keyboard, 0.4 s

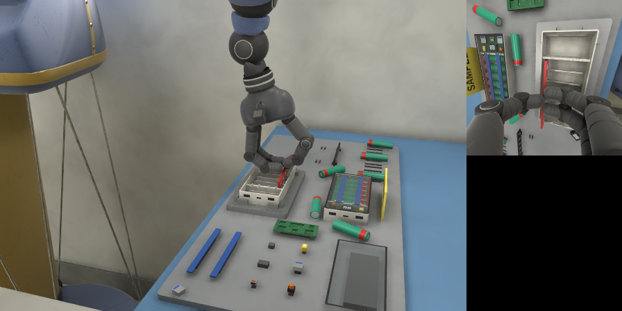R 108 373 901, 30 95 -1, -91 28 30, 0, tips 0 -12 159, 15 8 160, -15 8 160. Base. Camera 433, 0 36 93, 100 0 0

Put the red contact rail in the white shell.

> d4 f3 s6 e1
